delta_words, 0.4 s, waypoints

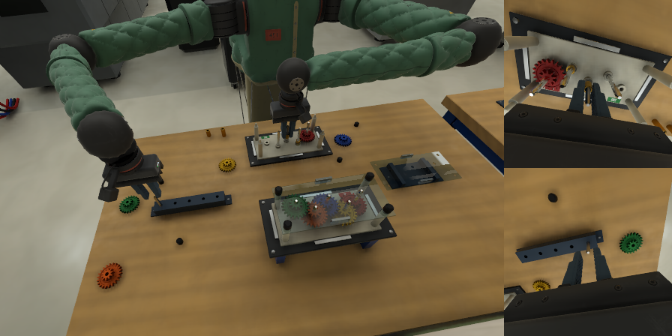R -286 490 307, 0 100 0, -99 0 -15, 21. L 91 536 556, 0 100 1, -99 0 -15, 13. Camera 587, -4 79 61, 100 5 0

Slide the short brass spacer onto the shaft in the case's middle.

R down 33 away 1 L left 1 down 11 tipnear 1 close 13
